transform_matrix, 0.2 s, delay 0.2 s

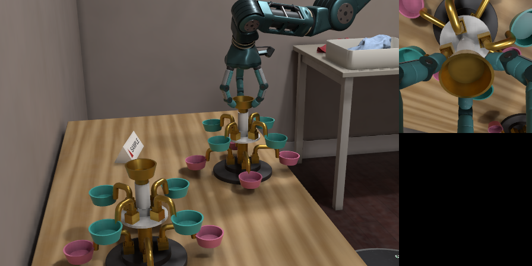R 574 138 209, 0 1 -100, 2 100 1, 48, tips 0 -33 152, 29 17 152, -26 15 152. Base. Camera 779 1456 598, -6 -94 -34, -100 7 -2
matrix: -1.000 0.017 0.002 0.574 0.017 1.000 0.007 0.138 -0.002 0.007 -1.000 0.209; gripper: 0.048; thumb: 0.000 -0.033 0.152; index: 0.029 0.017 0.152; middle: -0.026 0.015 0.152
base: 0.000 0.000 0.000

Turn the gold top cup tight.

matrix: -1.000 0.027 0.001 0.573 0.027 1.000 0.008 0.139 -0.001 0.008 -1.000 0.212; gripper: 0.050; thumb: 0.000 -0.034 0.152; index: 0.030 0.018 0.152; middle: -0.027 0.015 0.152
